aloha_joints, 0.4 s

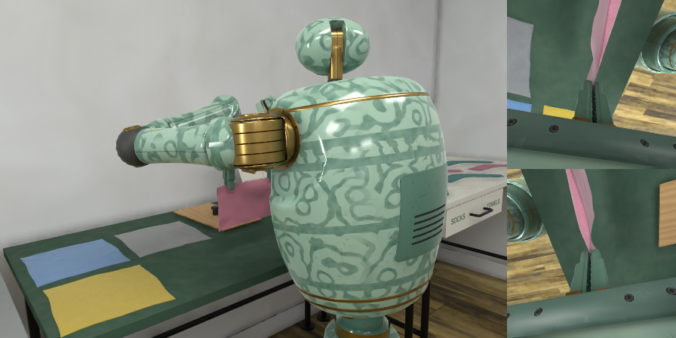R joints 100 30 -83 118 134 -119 39, 398 -85 215, 0 0 -100, 100 -1 0, 2. L joints 94 26 -76 116 137 -129 45, 402 74 217, 1 0 -100, -100 1 -1, 2. Torso joints 300. Base. Camera -517 739 466, 76 -63 -18, -64 -77 -3
[1.636, 0.459, -1.321, 2.022, 2.393, -2.248, 0.777, 0.02, 1.743, 0.519, -1.445, 2.056, 2.347, -2.068, 0.681, 0.02, 0.300, 0.000, 0.000, 0.000]

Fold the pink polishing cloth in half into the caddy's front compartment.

[1.637, 0.461, -1.321, 2.025, 2.393, -2.247, 0.778, 0.00, 1.744, 0.518, -1.446, 2.057, 2.347, -2.068, 0.683, 0.00, 0.300, -0.001, -0.102, -0.002]
